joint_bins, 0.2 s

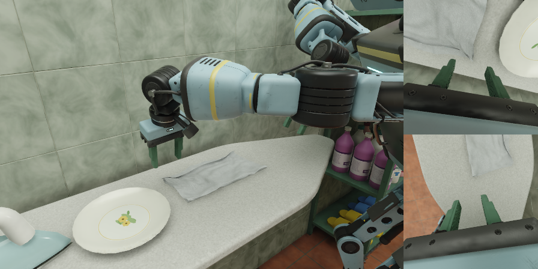R joints 152 3 -111 120 -90 56 70, 378 65 1008, 36 18 -92, 70 -70 14, 40. L joints 118 18 -95 34 105 -80 -29, 715 226 968, 13 -21 -97, 70 71 -6, 58. Torso joints 421. Camera 504 785 1287, 18 -90 -40, -98 -19 -3

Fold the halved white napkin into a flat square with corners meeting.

128 128 128 128 128 128 128 92 127 133 128 137 126 131 132 107 128
